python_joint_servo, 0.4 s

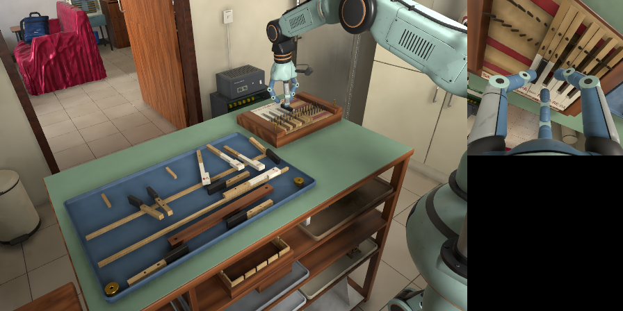R joints 6 61 47 -5 67 -93, 671 -89 913, -1 -9 -100, 2 100 -9, 34, tips 0 -25 147, 22 13 147, -22 12 147. Torso joints 305. Base. Camera -158 684 1415, 70 -45 -55, -57 -82 -5
arm.servo_j([0.097, 1.064, 0.816, -0.086, 1.165, -1.616])
arm.gripper.move(0.034)
arm.move_thumb(0.000, -0.025, 0.147)
arm.move_index(0.022, 0.013, 0.147)
arm.move_middle(-0.022, 0.012, 0.147)
torso.move(0.305)
base.move(0.000, 0.000, 0.000)

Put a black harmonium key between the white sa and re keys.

arm.servo_j([-0.036, 0.863, 1.173, -0.091, 1.034, -1.302])
arm.gripper.move(0.032)
arm.move_thumb(0.000, -0.024, 0.146)
arm.move_index(0.021, 0.012, 0.147)
arm.move_middle(-0.021, 0.012, 0.146)
